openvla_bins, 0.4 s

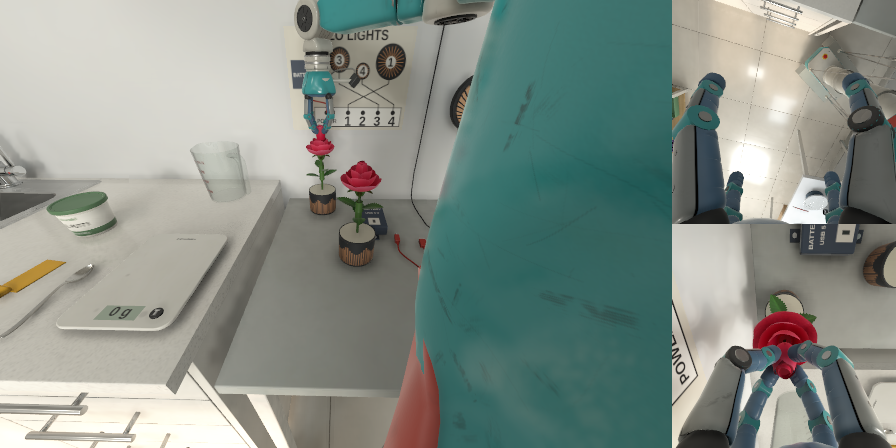R -42 -256 598, 1 82 57, -71 40 -57, 14, tips 0 -13 123, 14 0 123, 0 15 123, -14 0 123. L -398 -59 -164, 0 83 56, 51 -49 71, 126, tips 0 73 123, 73 0 123, 0 -73 123, -73 0 123. Base. Head -59 34. Camera 1225, 0 -82 -57

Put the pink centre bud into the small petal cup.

127 135 133 128 128 128 0 128 128 128 128 128 128 128 128 128 128 128 128 128 128 128 128 128 128 255 128 128 128 128 128 128 128 128 128 128 128 128 128 128 128 128 128
